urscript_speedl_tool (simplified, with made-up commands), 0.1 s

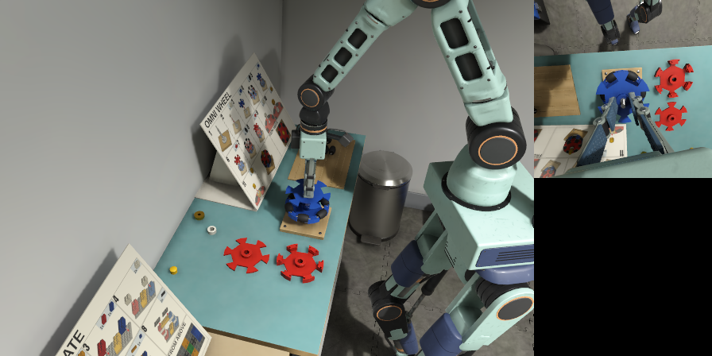R 111 869 996, 0 100 0, -6 0 -100, 27. Base. Camera 996, 0 65 76, 100 0 0

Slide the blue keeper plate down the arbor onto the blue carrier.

speedl(in_tool([0.003, -0.004, 0.100, 0.00, 0.00, 0.00]), a=5)
rq_move(255)
set_base([0.000, 0.000, 0.00])
